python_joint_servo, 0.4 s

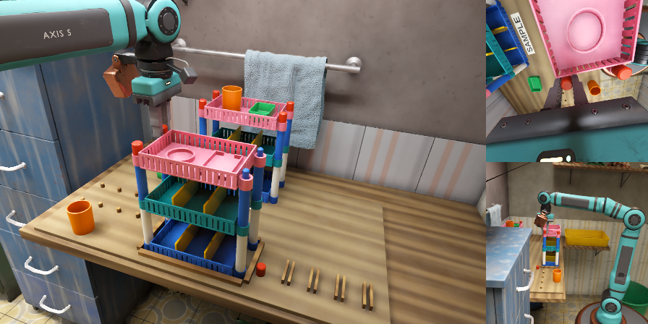R joints 2 -9 96 0 92 -106, 565 -22 278, 1 0 -100, -97 -24 0, 20. Camera 111 -514 563, 75 46 -48, 55 -84 5
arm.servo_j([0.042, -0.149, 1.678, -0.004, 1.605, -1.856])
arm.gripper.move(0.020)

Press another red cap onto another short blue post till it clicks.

arm.servo_j([0.042, -0.149, 1.678, -0.004, 1.608, -1.856])
arm.gripper.move(0.030)
